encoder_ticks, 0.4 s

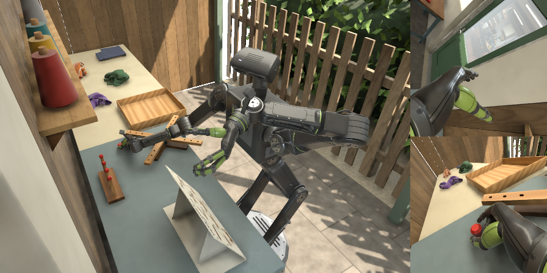R joints 33 29 -15 51 -30 -75 158, 542 -608 27, 59 -54 -59, -68 -74 0, 24, tips 15 20 125, 15 74 125, 6 43 75, -10 40 66, -21 39 60. L joints 5 129 30 118 -112 63 1, 487 334 648, 97 -26 -2, -24 -91 33, 96, tips 15 12 123, 21 -106 124, 4 -106 125, -13 -107 122, -28 -104 102. Torso joints 457. Base. Camera 735 892 1151, -36 -71 -60, -88 47 -2
2418,2381,1873,2623,1711,1191,3850,24,15,20,125,15,74,125,6,43,75,-10,40,66,-21,39,60,2101,3512,2386,3389,768,2764,2057,96,15,12,123,21,-106,124,4,-106,125,-13,-107,122,-28,-104,102,457,0,0,2048

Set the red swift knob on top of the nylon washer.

2418,2381,1873,2623,1711,1191,3850,13,15,29,125,15,67,125,6,44,75,-9,40,66,-21,39,60,2101,3512,2386,3389,768,2764,2057,96,15,12,123,21,-106,124,4,-106,125,-13,-107,122,-28,-104,102,457,0,0,2048
